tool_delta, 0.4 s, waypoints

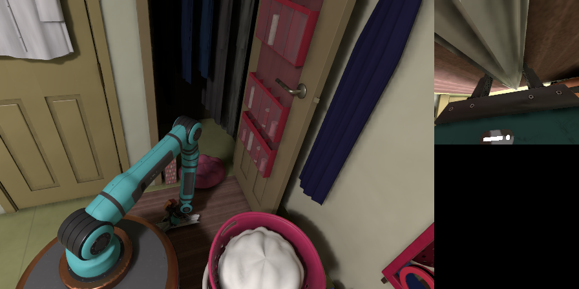R -220 1442 936, -60 78 -18, 28 0 -96, 61. Camera 1467, 5 62 78, 100 -8 0

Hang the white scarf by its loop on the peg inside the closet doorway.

R459499448506497500484
